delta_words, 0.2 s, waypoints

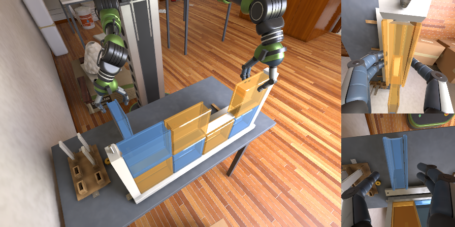R -266 534 537, 2 100 1, 85 -2 53, 82, tips 0 -50 145, 12 49 147, -12 49 147. L 292 403 505, -13 99 -5, 53 2 -85, 44, tips 0 30 145, 12 -31 146, -12 -31 146. Base. Camera 706, -2 74 67, 100 3 0

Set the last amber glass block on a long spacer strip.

R right 0 open 1t500500500i500500500m500500500 L up 1 away 1 tipaway 0 close 14t500479493i500518495m500519495 B500500500
